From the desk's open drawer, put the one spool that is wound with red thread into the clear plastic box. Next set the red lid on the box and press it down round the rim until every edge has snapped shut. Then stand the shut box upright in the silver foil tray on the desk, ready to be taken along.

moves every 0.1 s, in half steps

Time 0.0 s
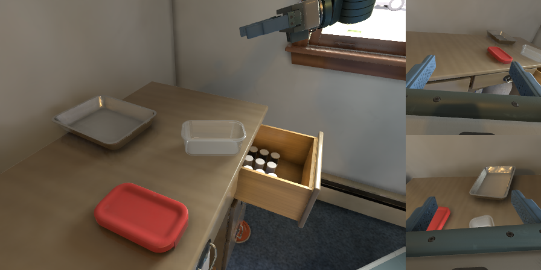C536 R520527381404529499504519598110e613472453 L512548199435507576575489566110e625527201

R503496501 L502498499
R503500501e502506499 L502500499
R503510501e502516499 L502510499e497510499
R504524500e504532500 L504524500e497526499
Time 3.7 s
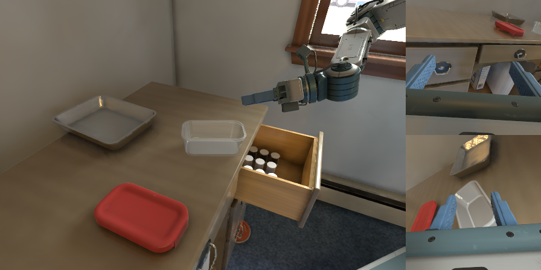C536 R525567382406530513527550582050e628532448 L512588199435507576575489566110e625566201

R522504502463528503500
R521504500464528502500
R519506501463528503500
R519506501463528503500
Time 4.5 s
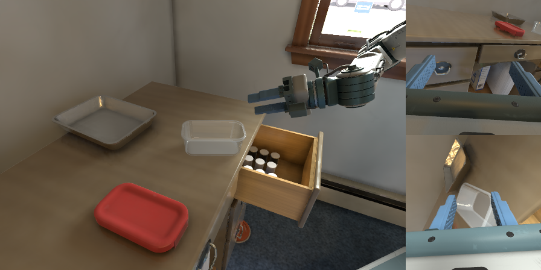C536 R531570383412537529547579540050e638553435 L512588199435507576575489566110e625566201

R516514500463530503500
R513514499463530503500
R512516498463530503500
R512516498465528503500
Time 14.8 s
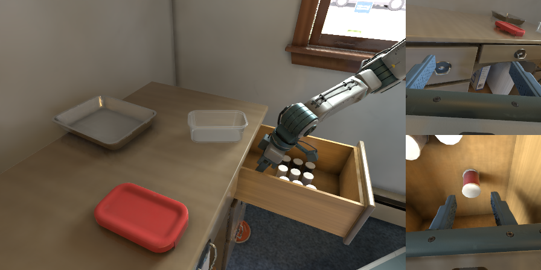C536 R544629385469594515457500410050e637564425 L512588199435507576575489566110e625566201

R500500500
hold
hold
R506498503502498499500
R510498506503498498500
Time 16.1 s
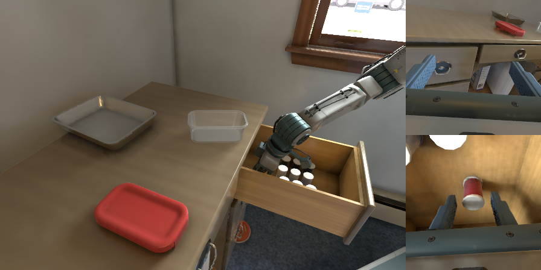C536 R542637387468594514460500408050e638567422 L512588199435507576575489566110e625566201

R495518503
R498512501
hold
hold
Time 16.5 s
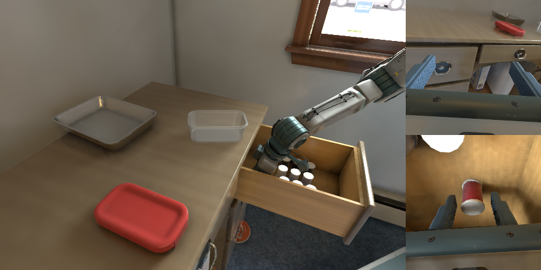C536 R541640387468594514459500409050e638569419 L512588199435507576575489566110e625566201

hold
R503498501500500500460
R501498502500500500460
R501498502500500500460
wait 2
R502496499501500502464
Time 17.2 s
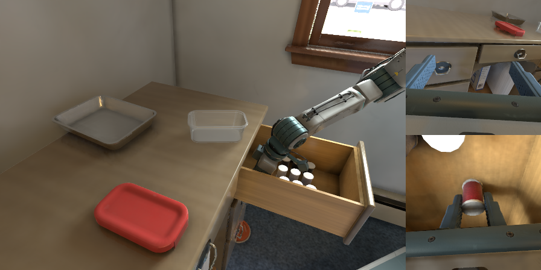C536 R541640387468594514459500409031e638568420 L512588199435507576575489566110e625566201

hold
hold
R502498499
hold
hold
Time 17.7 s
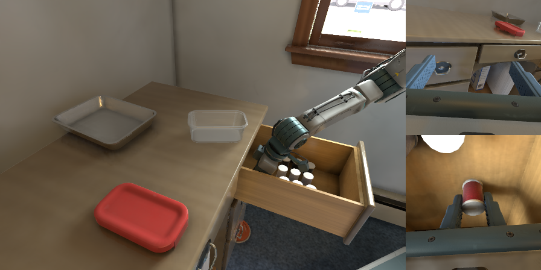C536 R541640387467593515459500409030e638569419 L512588199435507576575489566110e625566201

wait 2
R502490499
R503480498
R505462497502496499500
R507446496501494497500
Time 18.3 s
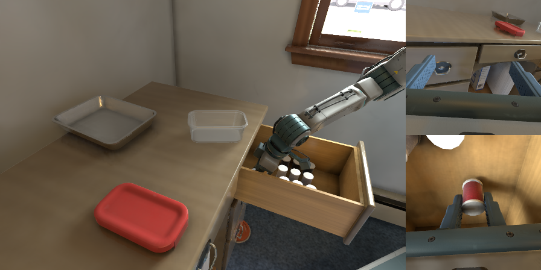C536 R542636387467593515460501408030e638568421 L512588199435507576575489566110e625566201

R508426493503490496500
R509410491503486496500
R508396489504480495500
R508390489506478494500
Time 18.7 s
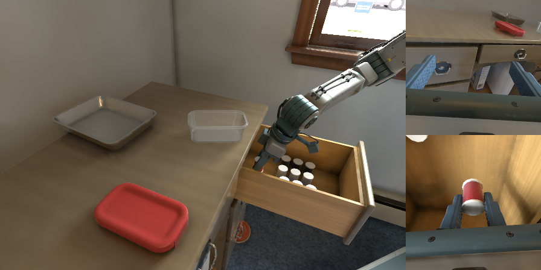C536 R543621385468594514468503405030e634560429 L512588199435507576575489566110e625566201

R505390488506476494500
R502390487505476493500
R499390487505474493500
R495388487505474493500
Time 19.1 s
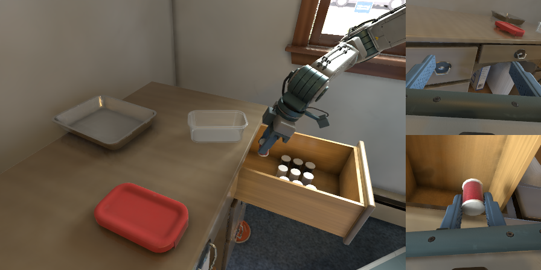C536 R543602383470595512483507402030e623545441 L512588199435507576575489566110e625566201

R489388485506472494500
R482388485508470493500
R476390486507466492500
R467394486505462493500
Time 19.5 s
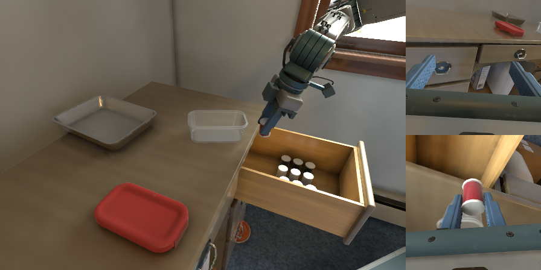C536 R539584381472595511502512401030e609526448 L512588199435507576575489566110e625566201

R460404490503460494500
R454418491502458495500
R451438495500458496500
R449454499497456499500
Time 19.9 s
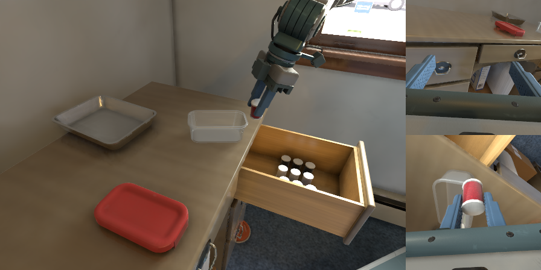C536 R531571379474596505527512404030e598508450 L512588199435507576575489566110e625566201

R448470502496454500500
R449480503496454500500
R455490502494454501500
R459498505494454501500
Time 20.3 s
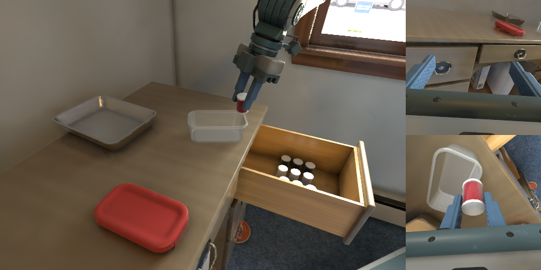C536 R522568380474596494552509415030e596502450 L512588199435507576575489566110e625566201

R464502506494454501500
R469504506494454501500
R473506508492454502500
R478508510492454502500
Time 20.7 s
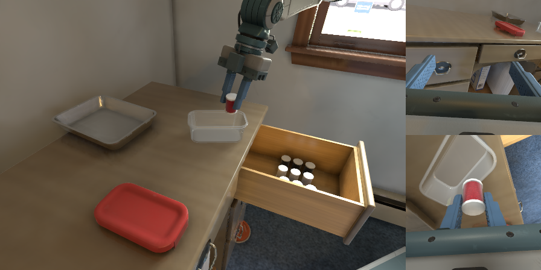C536 R516570381477596483573506432030e596504450 L512588199435507576575489566110e626566201

R481508511492456502500
R486508512492456502500
R488508511492460502500
R492506511494464501500
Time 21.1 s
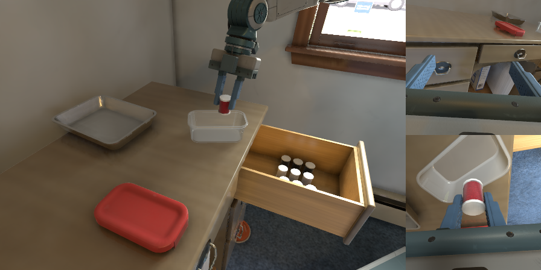C536 R513572383481595473588504453030e596505450 L512588199435507576575489566110e625566201

R496504509496472500500
R499502507497480502500
R502500503
hold
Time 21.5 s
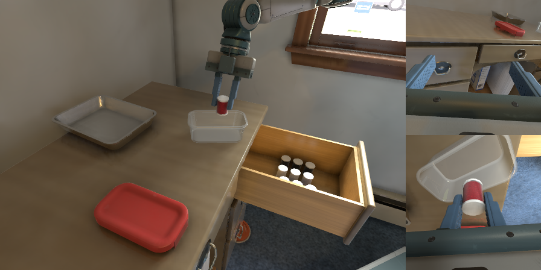C536 R512573384484594469593504463030e597508449 L512588199435507576575489566110e625566201

hold
hold
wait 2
R507496501
hold
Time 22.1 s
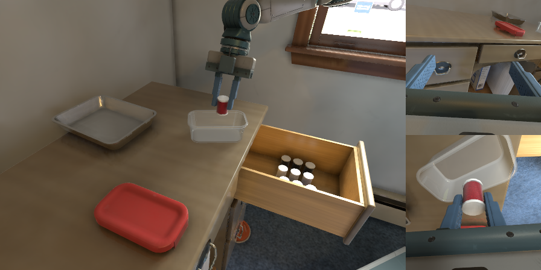C536 R512573384484594469593504463030e597507449 L512588199435507576575489566110e625566201

hold
R503494501500498500500
hold
hold
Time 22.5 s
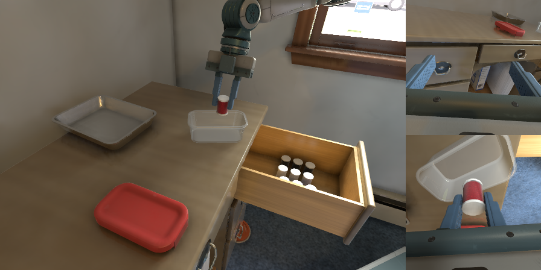C536 R512573384484594469593504463030e597507449 L512588199435507576575489566110e625566201

R501502502499496498500
R500508504499494498500
R496522505498488497500
R491534508498484497500
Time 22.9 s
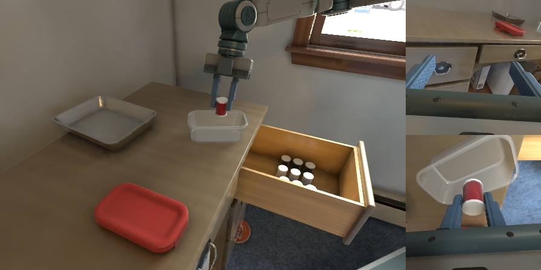C536 R511575385487594468595502468030e597514448 L512588199435507576575489566110e625566201

R491548505496484497500
R492556502497486499500
R496558497499490498500
R500556496
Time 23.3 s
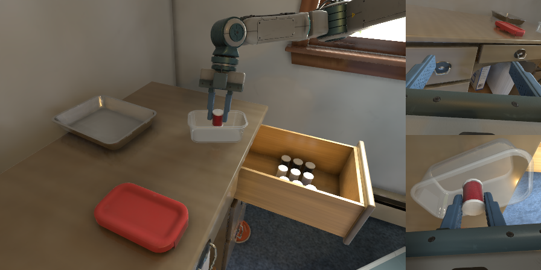C536 R510585386491593465597500476030e598530442 L512588199435507576575489566110e625566201

R500546496
R501536497
R502524499
R503512501501500502518
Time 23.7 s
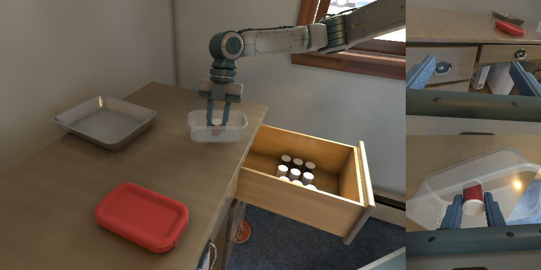C536 R509592385492593465597500476030e598538438 L512588199435507576575489566110e626566201

R504504500
hold
hold
R502496499
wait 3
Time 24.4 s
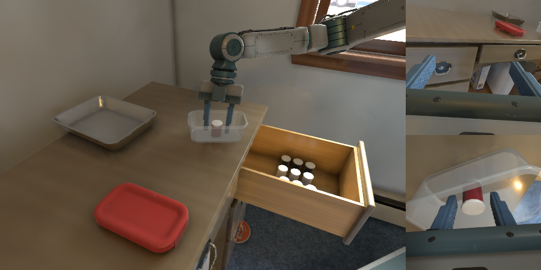C536 R509592385491593466597500476048e599539438 L512588199435507576575489566110e625566201

R503486501
R503474501
R504454503500502500500
R507438501500504500500
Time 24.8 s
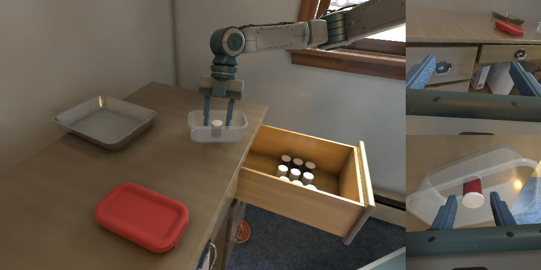C536 R510588386491593466597500475048e598536439 L512588199435507576575489566110e626566201

R513426499503508498500
R523424492505514497500
R534434483509524495500
R543450474510532494500
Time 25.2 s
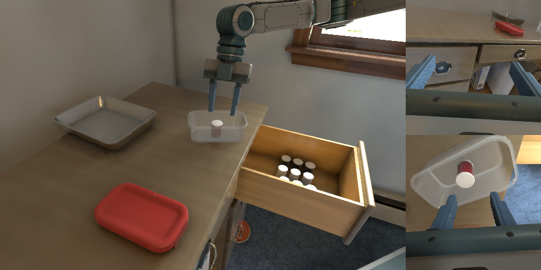C536 R513576384490595470594500466048e597522445 L512588199435507576575489566110e625566201

R552468466509538492500
R556482464510540494500
R557490463509542495500
R557494463510544497500
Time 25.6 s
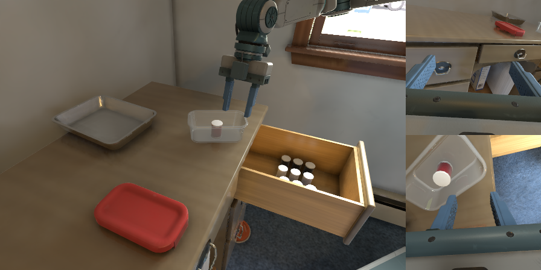C536 R522573378487597479583499444048e598514448 L512588199435507576575489566110e625566201

R557496463508544498500
R558496465506544499500
R557498466504544500500
R558502468504546500500
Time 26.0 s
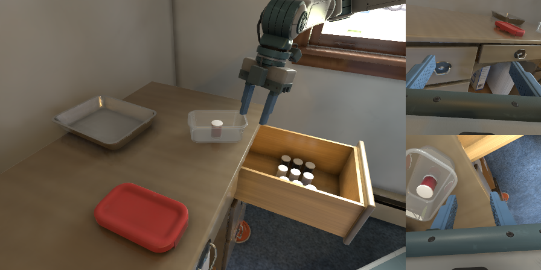C536 R531573371483598487566501424048e599517448 L512588199435507576575489566110e625566201

R556510469503546501500
R553518472503546501500
R553528475501544502500
R551536476499544503500
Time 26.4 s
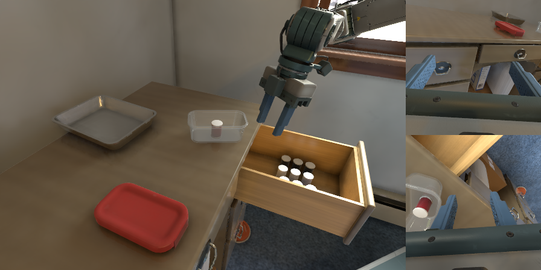C536 R540577366479598493543503410048e604532443 L512588199435507576575489566110e625566201

R550544479499546503500
R551550481499546503500
R553554480499546503500
R554556481499544503500
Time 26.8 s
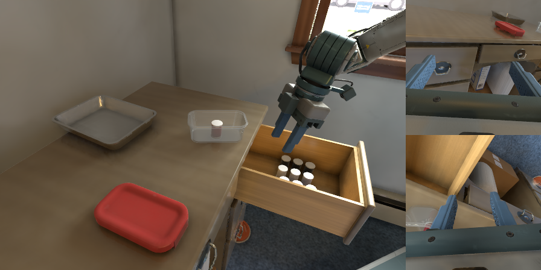C536 R548586363476597498517502401048e614551434 L512588199435507576575489566110e625566201

R556558480498544501500
R556558480498546501500
R556560478498546501500
R556558478499546503500
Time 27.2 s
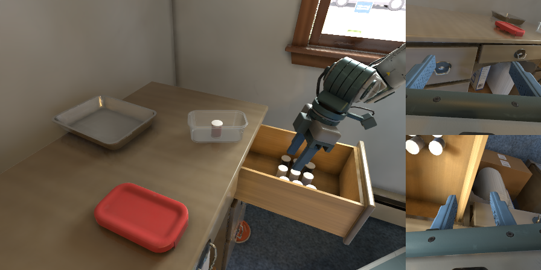C536 R557597359476597504489501401048e631569419 L512588199435507576575489566110e625566201

R555558479499544503500
R553558480499542503500
R545560482499536503500
R537564484501530502500
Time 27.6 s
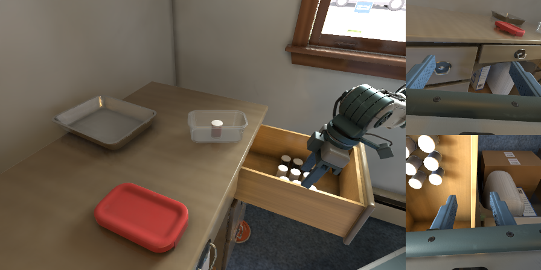C536 R566607355476597509466500406048e649579401 L512588199435507576575489566110e625566201

R526562490500520500500
R517556493500512500500
R508544498
R503532501
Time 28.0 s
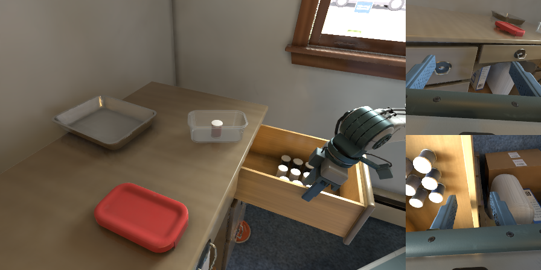C536 R568617354477597511459500409048e658581392 L512588199435507576575489566110e625566201

R501516502
R501506502
hold
R502498499500500500460
